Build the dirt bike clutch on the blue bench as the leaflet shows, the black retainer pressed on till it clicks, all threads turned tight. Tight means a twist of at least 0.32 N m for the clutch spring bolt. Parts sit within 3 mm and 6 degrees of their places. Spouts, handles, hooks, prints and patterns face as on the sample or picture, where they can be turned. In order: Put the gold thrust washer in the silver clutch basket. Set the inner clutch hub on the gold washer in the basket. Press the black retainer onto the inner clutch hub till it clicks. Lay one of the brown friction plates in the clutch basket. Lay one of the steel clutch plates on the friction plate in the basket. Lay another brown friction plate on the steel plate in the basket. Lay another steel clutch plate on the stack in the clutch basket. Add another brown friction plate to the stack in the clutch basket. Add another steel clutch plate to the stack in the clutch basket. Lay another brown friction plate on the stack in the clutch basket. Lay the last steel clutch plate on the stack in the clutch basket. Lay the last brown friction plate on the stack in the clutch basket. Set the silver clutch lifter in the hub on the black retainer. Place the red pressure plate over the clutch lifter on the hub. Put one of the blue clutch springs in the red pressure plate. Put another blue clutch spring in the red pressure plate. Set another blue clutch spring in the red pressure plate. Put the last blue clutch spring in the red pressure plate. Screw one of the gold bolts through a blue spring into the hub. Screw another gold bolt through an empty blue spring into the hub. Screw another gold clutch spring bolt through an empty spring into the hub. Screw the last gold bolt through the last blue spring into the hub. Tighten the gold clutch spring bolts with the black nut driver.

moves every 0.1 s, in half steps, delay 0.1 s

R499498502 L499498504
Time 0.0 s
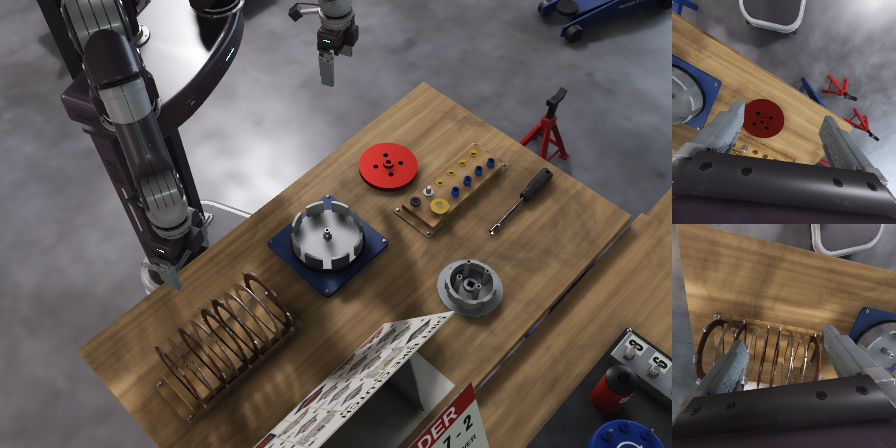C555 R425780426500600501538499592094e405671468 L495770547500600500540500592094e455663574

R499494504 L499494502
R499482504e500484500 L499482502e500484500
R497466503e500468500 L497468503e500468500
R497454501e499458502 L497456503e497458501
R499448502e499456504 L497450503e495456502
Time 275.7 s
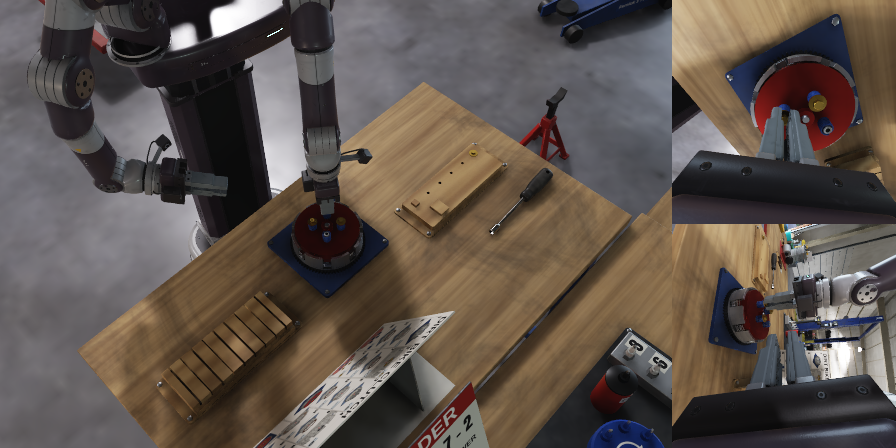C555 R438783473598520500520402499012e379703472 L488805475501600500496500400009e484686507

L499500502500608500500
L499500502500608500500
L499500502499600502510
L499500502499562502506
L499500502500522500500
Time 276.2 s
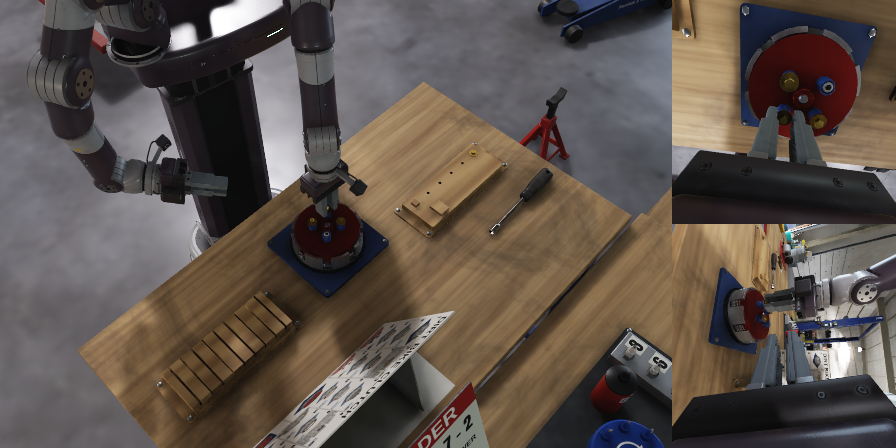C555 R438783473598520500520402499012e379703472 L488805474500600500421500439015e484686507

L501498503500504500500
hold
hold
hold
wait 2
L499498504500456500500
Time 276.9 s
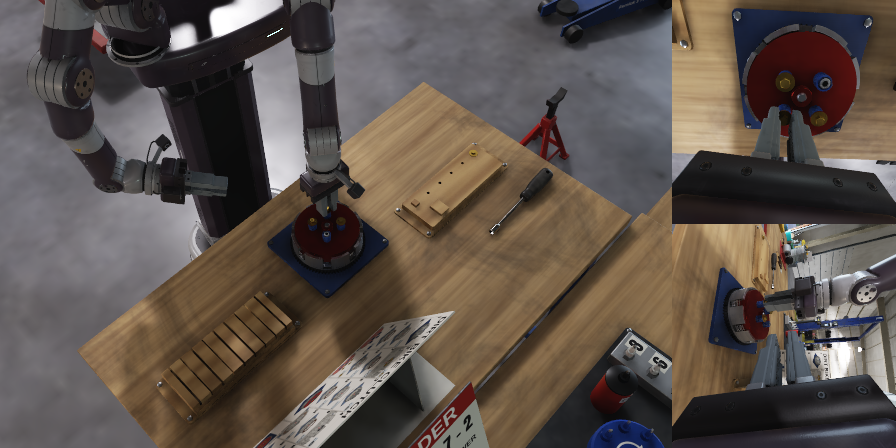C555 R438783473598520500520402499012e379703472 L488805474500600500420500440015e484686507

L501498504500410500500
L501498503500394500500
L501498503501394498500
L501498503501394498500
L499498502500392500500
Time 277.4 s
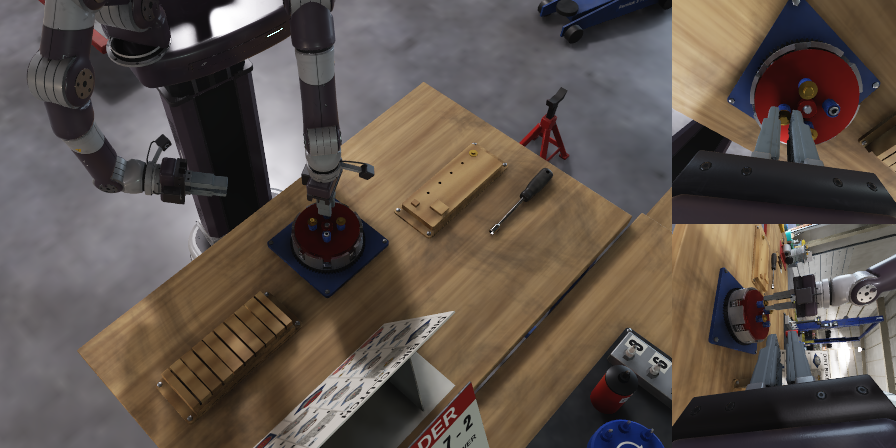C555 R438783473598520500520402499012e379703472 L488805475501600500490500401015e484686507

L499498502498392499500
L501498503501392498500
L501498504500392500500
L501498504500392500500
L501498503500394500500
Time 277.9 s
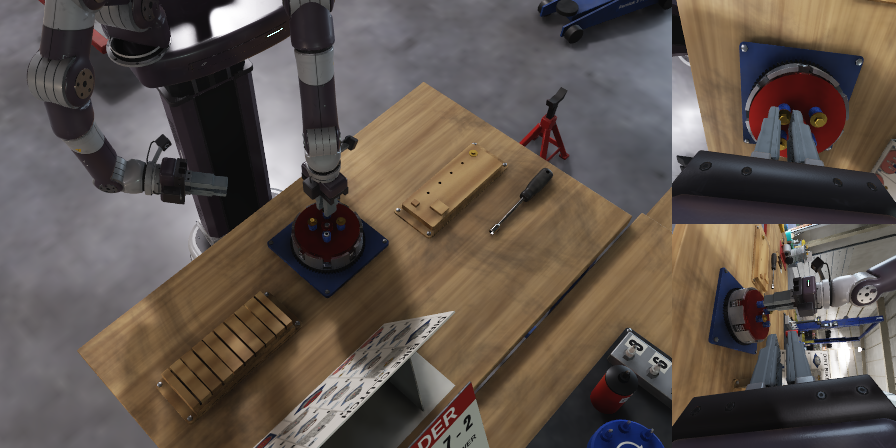C555 R438783473598520500520402499012e379703472 L488805475500600500579500439015e484686507

L499498502500394500500
L499500502500394500500
L501500503501394498500
L501498503501394498500
L499498502498392499500
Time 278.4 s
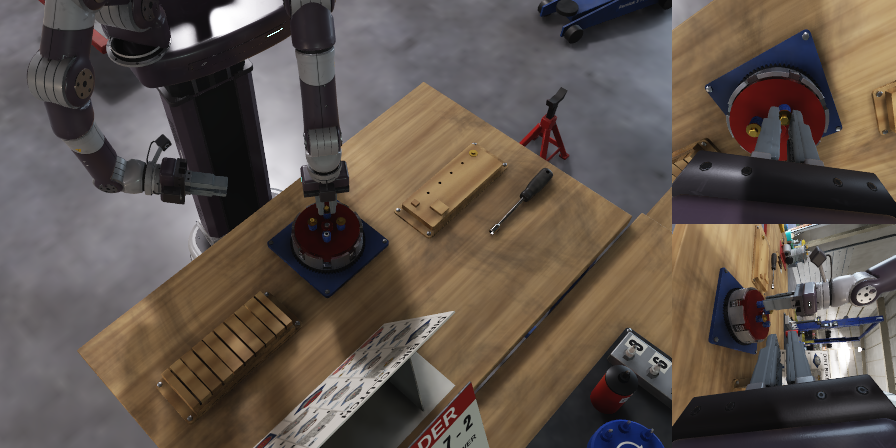C555 R438783473598520500520402499012e379703472 L488805475500600501594500533015e484687507

L499498502498392499500
L501498504500392500500
L501498503500394500500
L501498503500394500500
L501498503498392499500
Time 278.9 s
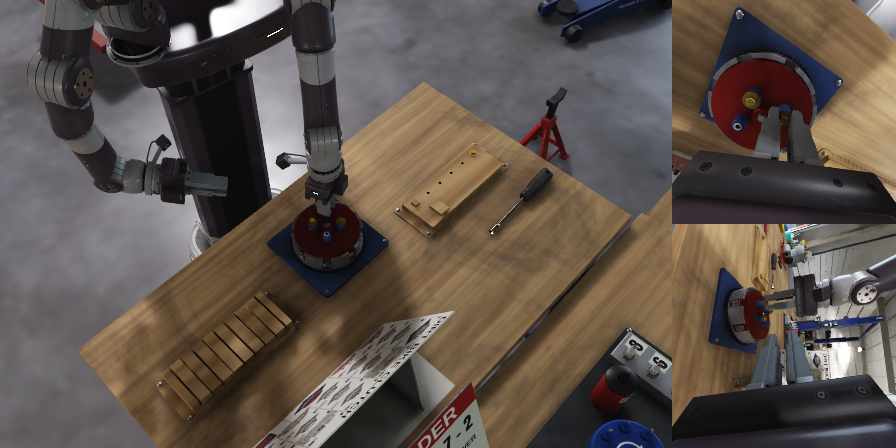C555 R438783473598520500520402499012e379703472 L488805474499600500522500597015e485686507

L499498502499392497500
L499498502501392498500
L501498503500392500500
L501498503498394499500
L501500504498402499500
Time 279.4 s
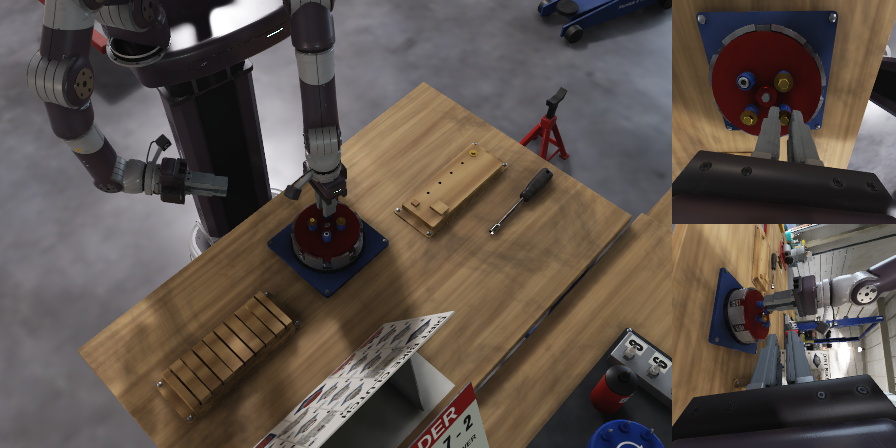C555 R438783473598520500520402499012e379703472 L488805474500600500429500571015e484686507

L499500504500438500500
L499498502500476500500
hold
L501498503500500500485
hold
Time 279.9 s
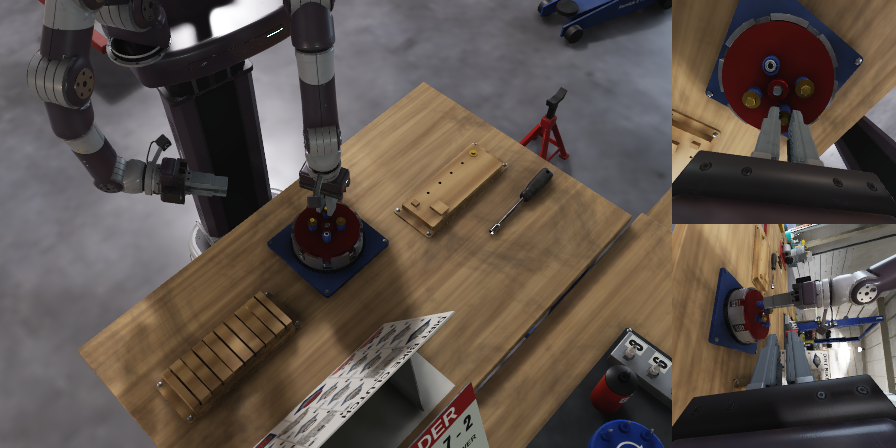C555 R438783473598520500520402499012e379703472 L488805474500600500408500539015e484686507

hold
hold
L501498503500508500500
L501498503500546500500
L501498503500586500500
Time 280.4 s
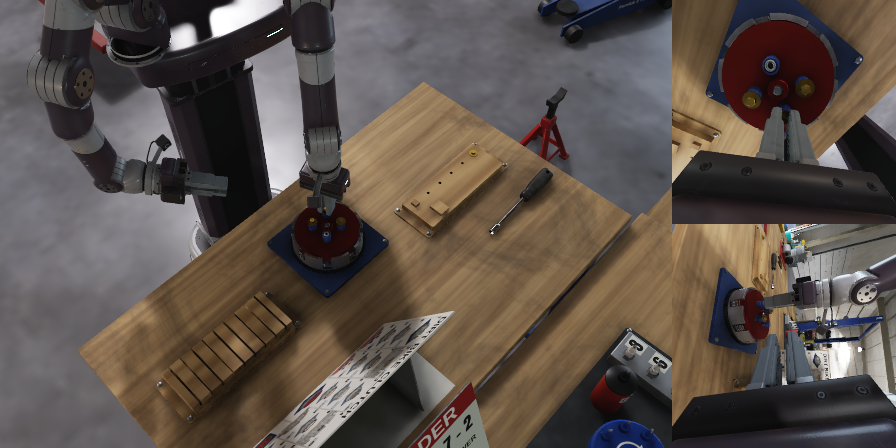C555 R438783473598520500520402499012e379703472 L488805474500600500411500545009e484686507

L501498503499604502500
L501498503499608502500
L501498503500608500500
L501498503500608500500
L499498502499606502500
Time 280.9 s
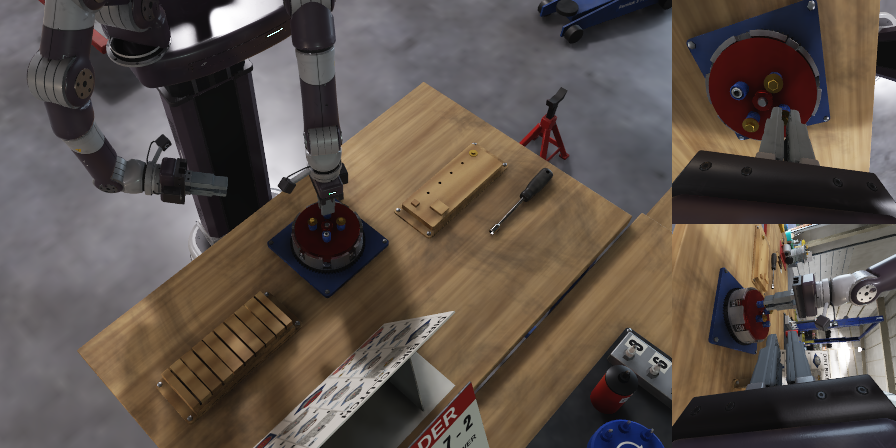C555 R438783473598520500520402499012e379703472 L488805475500600500487500599009e484686507

L499498502499606502500
L499498502500608500500
L501498503500608500500
L501498503499606502500
L499498502500606500500
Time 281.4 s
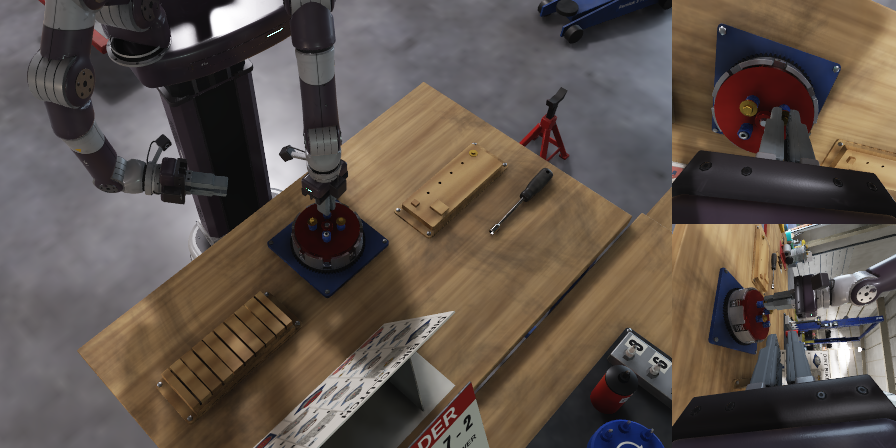C555 R438783473598520500520402499012e379703472 L488805475500600500577500564009e485686507

L499500502500608500500
L499500502500608500500
L502500501500606500500
L500500500499606502500
L500500500499608502500
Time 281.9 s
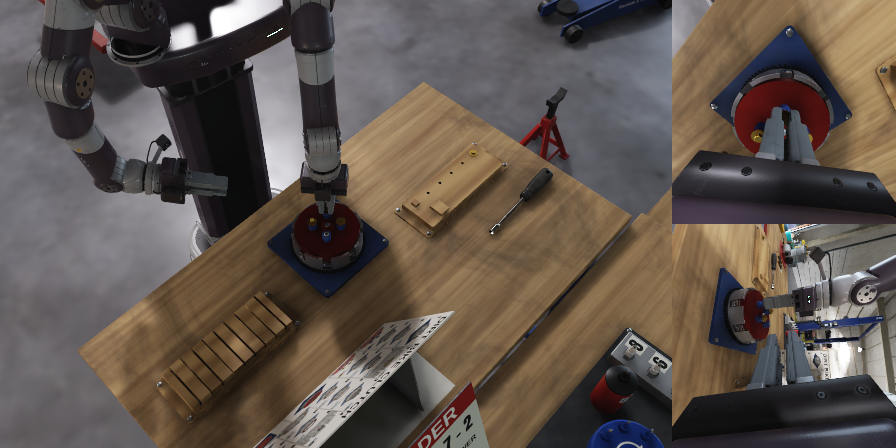C555 R438783473598520500520402499012e379703472 L488805475500600501595500470009e484687507

L499500502500608500500
L499500502500608500500
L499500502499608502500
L499500502499608502500
L499500502500608500500
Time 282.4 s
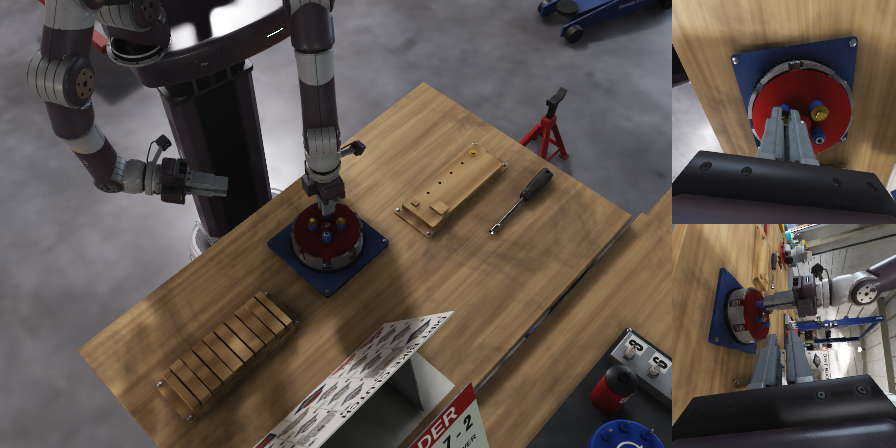C555 R438783473598521500521402499012e379703472 L488805475500600500525500403009e484687507

L499500502500608500500
L499500502499608502500
L499500502499608502500
L499500502500600500510
L499500502500562500506
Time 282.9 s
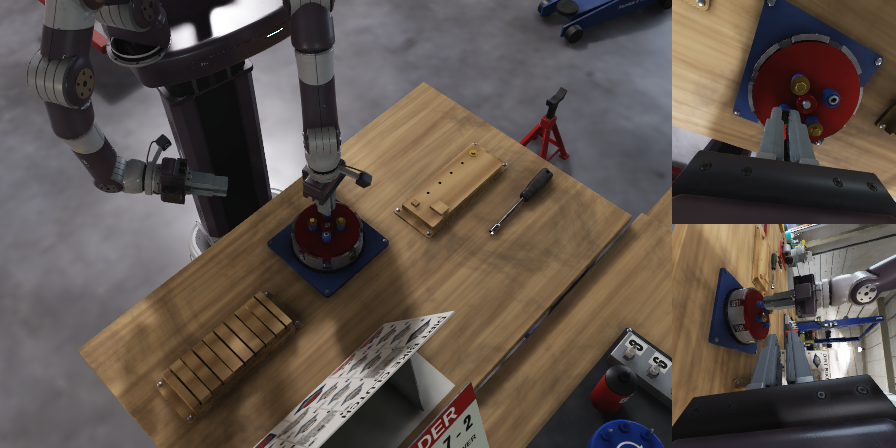C555 R438783473598520500520402499012e379703472 L488806474501600500432500427010e484686507

L501500503499522502500
hold
L501498504
hold
hold
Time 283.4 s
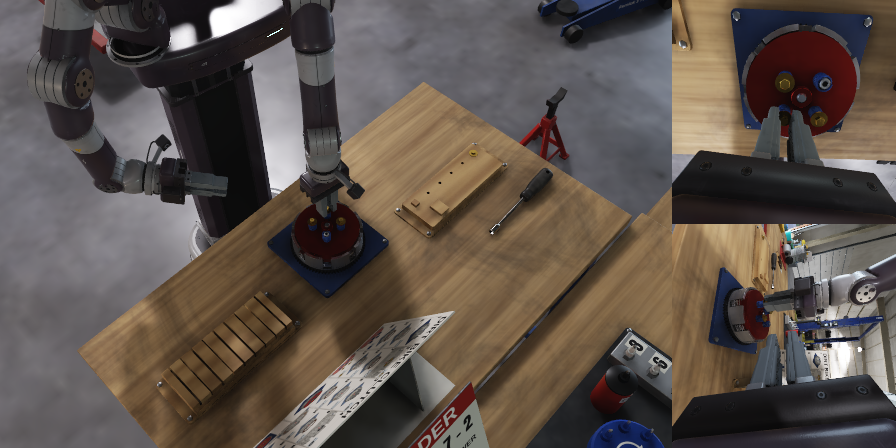C555 R438783473598521500521402499012e379703472 L488806474500600500420500440015e484686507

hold
L501498503500454500500
L501498503500406500500
L501498503501390498500
L501498503501388498500
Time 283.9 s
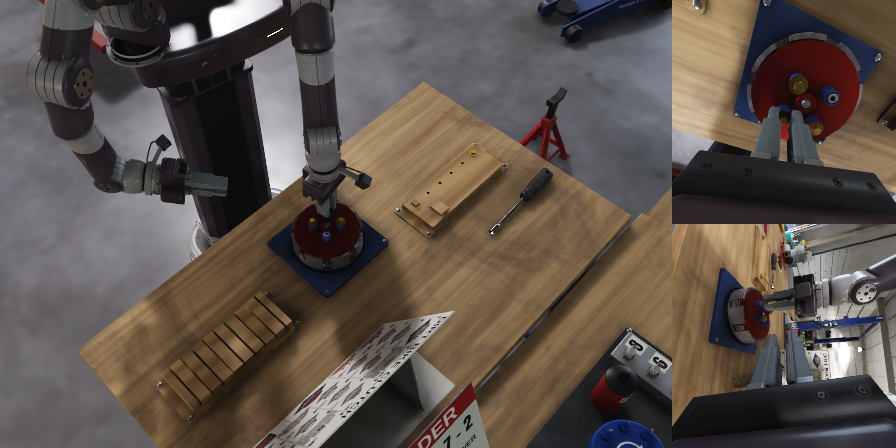C555 R438783473598520500520402499012e379703472 L488806474500600500463500407015e484687507

L501498503500388500500
L501498504500388500500
L501498504501388498500
L499498502501388498500
L499498502498388499500
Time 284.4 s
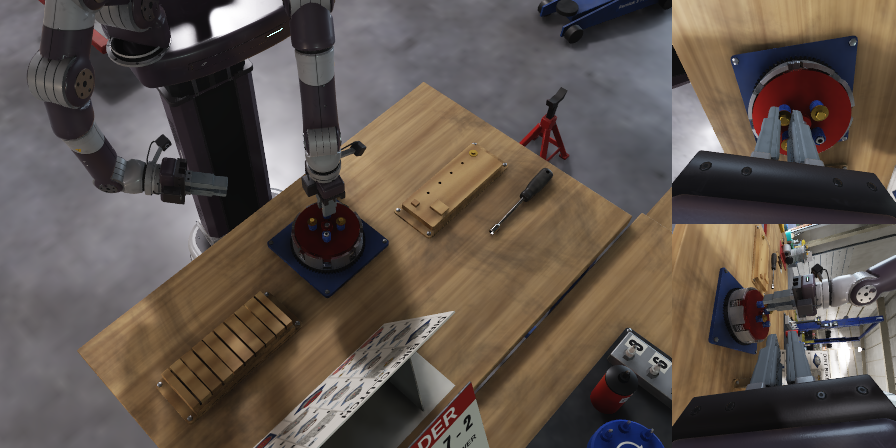C555 R438783473598520500520402499012e379703472 L488806475501600501561500421015e484687507

L499498502498388499500
L501498503500388500500
L501498503500388500500
L501498503500388500500
L499498502500388500500
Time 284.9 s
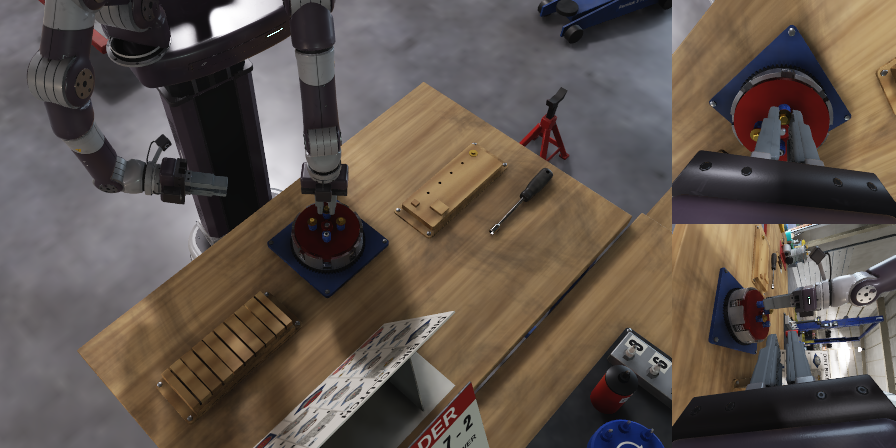C555 R438783473598520500520402499012e379703472 L488805474500600501599500514015e484687507

L499498502500388500500
L501498504500388500500
L501500504501390498500
L501500503499390497500
L499498502498388499500
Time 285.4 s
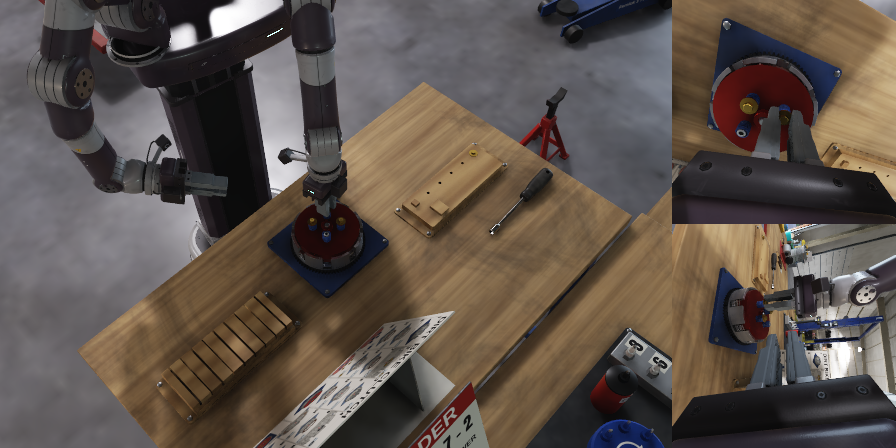C555 R438783473598520500520402499012e379703472 L488806475500600500537500593015e484687507

L499498502500396500500
L501498503500434500500
hold
hold
L499498502500500500485
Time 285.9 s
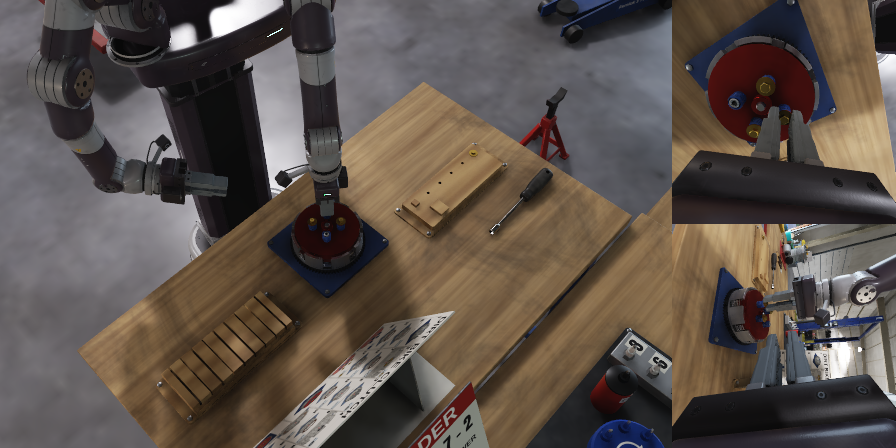C555 R438783473598520500520402499012e379703472 L488805474499600500488500599015e485686507

hold
hold
L501498503
hold
hold
L501498503500548500500
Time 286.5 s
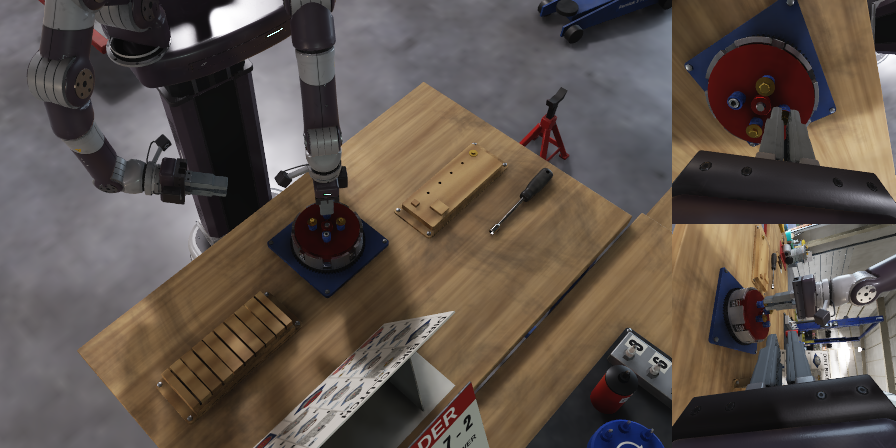C555 R438783473598520500520402499012e379703472 L488805474499600500488500599009e485687507

L501498503499594502500
L501498503499610502500
L501498503500610500500
L501500503500612500500
L501500503500612500500
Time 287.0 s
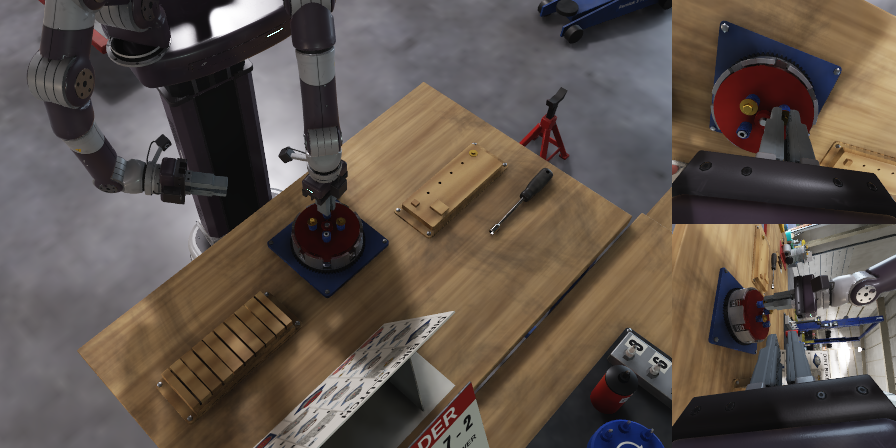C555 R438783473598520500520402499012e379703472 L488805475500600501575500566009e485687507

L499500502499612502500
L499500502499612502500
L501500503500612500500
L501500503500612500500
L499500502499612502500
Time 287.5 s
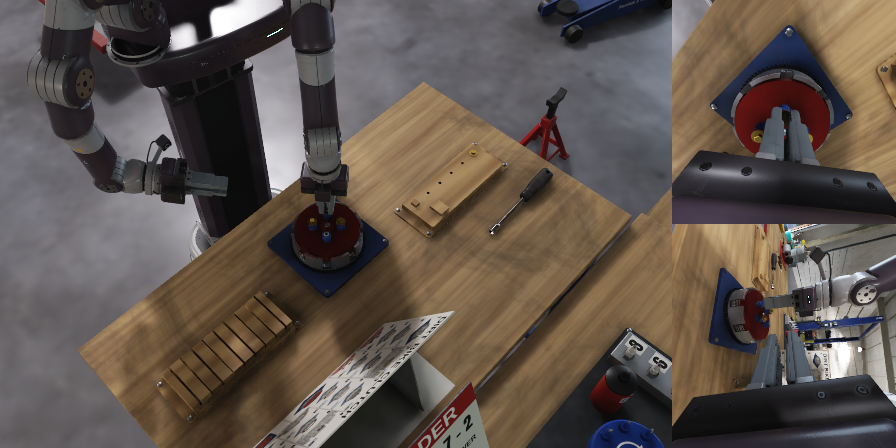C555 R438783473598520500520402499012e379703472 L488806475500600501595500468009e484687507

L499500502499612502500
L499500502500610500500
L499500502500610500500
L499500502499612502500
L499500502499608502500
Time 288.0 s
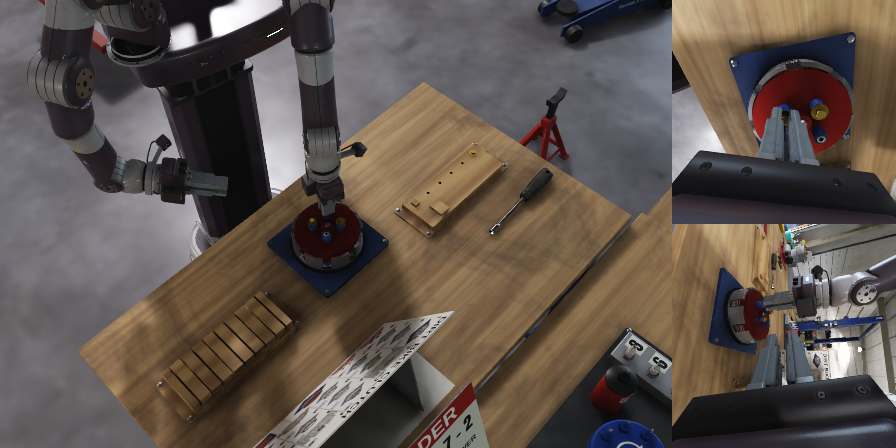C555 R438783473598520500520402499012e379703472 L488806475501600500520500402009e484687507

L499500502500584500500
L499500502500560500500
L499500502499548502500
L499500502499546502500
L499500502500546500500
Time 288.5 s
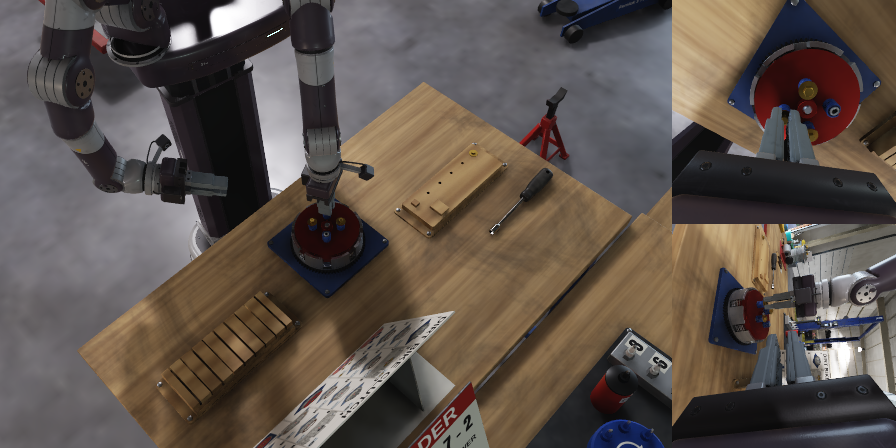C555 R438783473598521500521402499012e379703472 L488806474500600500461500408009e484687507

L499500502500546500500
L499500502499546502500
L499500502499546502500
L501498503500484500500
hold
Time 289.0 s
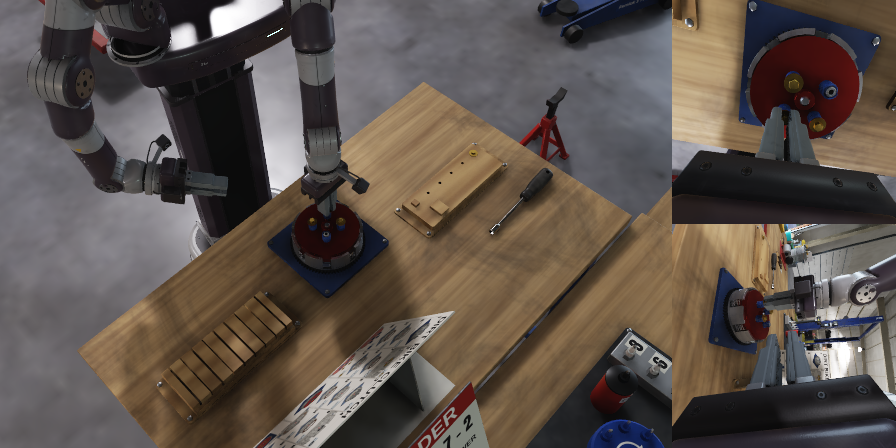C555 R438783473598521500521402499012e379703472 L488806474500600500439500421009e484687507

hold
hold
hold
L501498503500498500510
L501498503500498500509
hold
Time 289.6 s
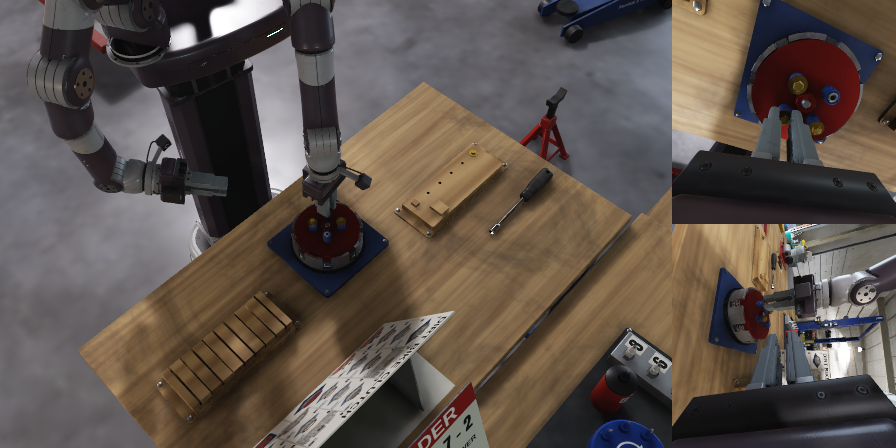C555 R438783473598520500520402499012e379703472 L488806474500600500444500417019e484687507

hold
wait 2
L499490502
L501480504498498499500
L513472511500486500500
L526470517500468500500
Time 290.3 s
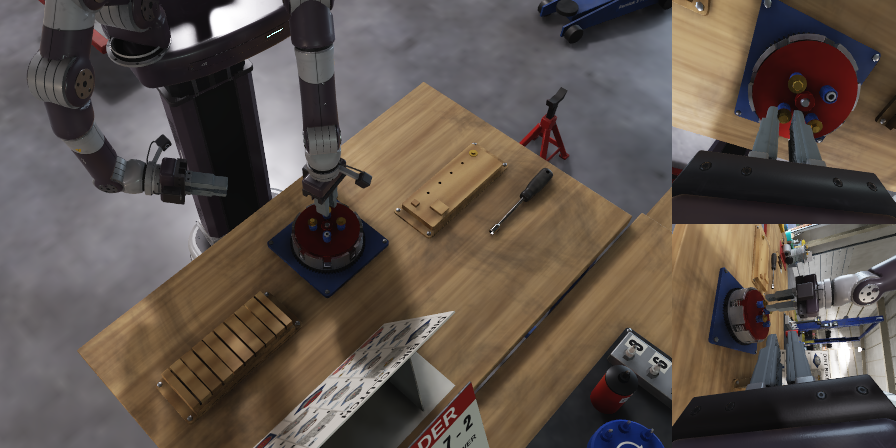C555 R438783473598520500520402499012e379703472 L489803475501600500446500416018e485683508

L541484527500440500500
L554500533501418498503
L559508537501408498500
L559508537500404500500
L559506537500404500500
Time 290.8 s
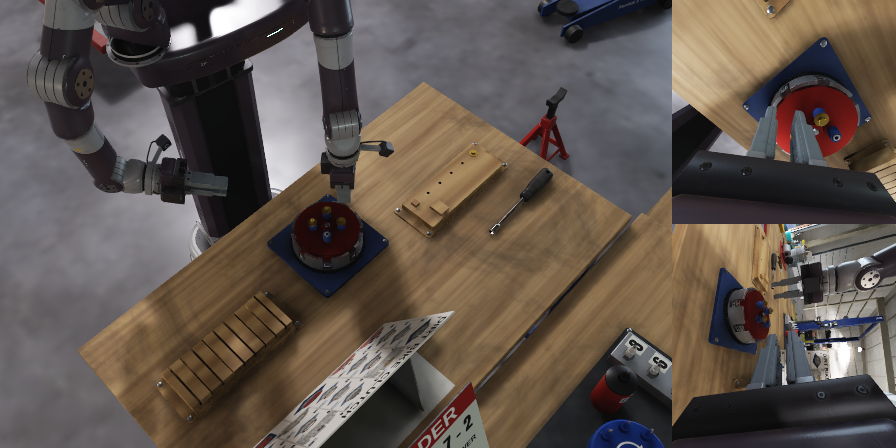C555 R438783473598520500520402499012e379703472 L501801482500600500510500400021e495681512

L560506540501404498500
L559504537501406498500
L561504538501406498503
L561502538501406498500
L559502537500404500500
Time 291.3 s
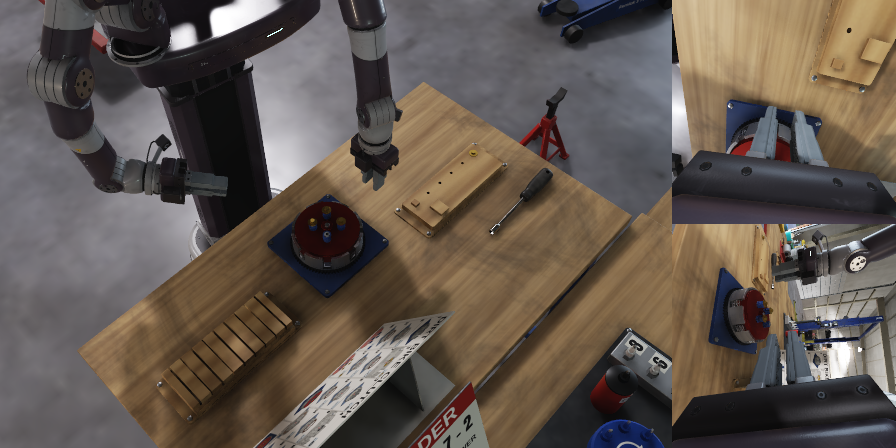C555 R438783473598520500520402499012e379703472 L518803492500600501584500446024e507682517

L559500537500402500500
L558500539501404498503
L561498538501406498500
L561498538501404498500
L559500537501404498500
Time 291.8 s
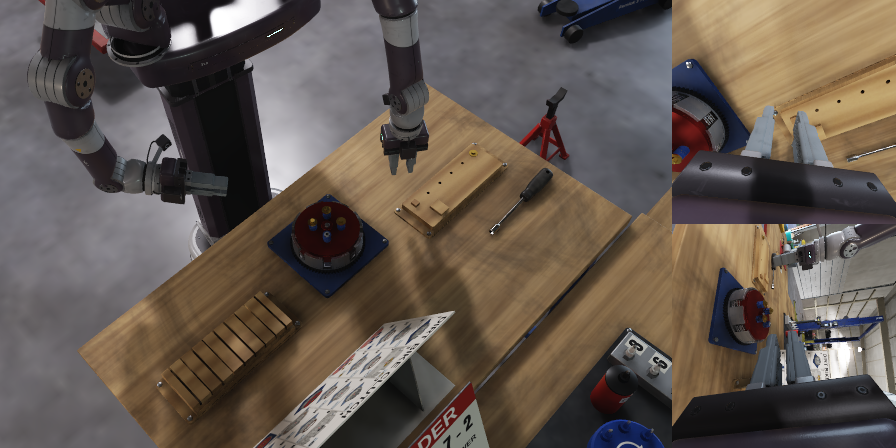C555 R438783473598520500520402499012e379703472 L534803502499600500594501533027e519682525

L559502537501404498500
L559504537501406498500
L559508537500404500503
L560512535500404500500
L558516535501404498500
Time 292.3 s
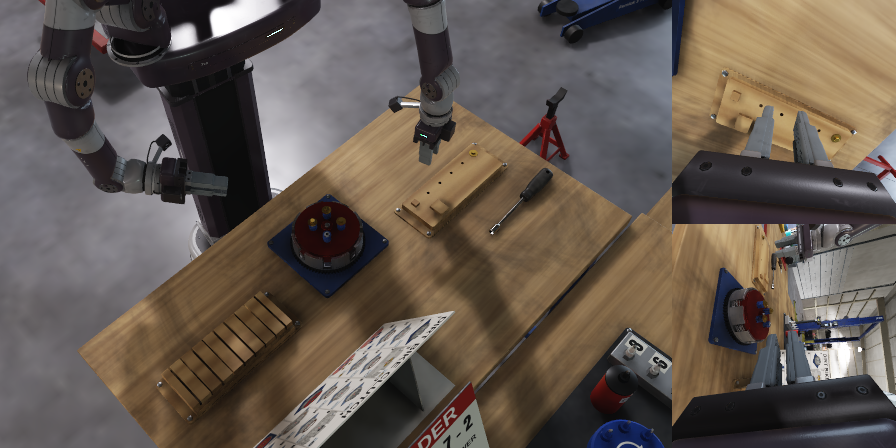C555 R438783473598521500521402499012e379703472 L550805512499600500533501594030e529685533

L556520534501404498500
L554524533501406498500
L554526533501406498500
L554528533501406498504
L552528533501406498500
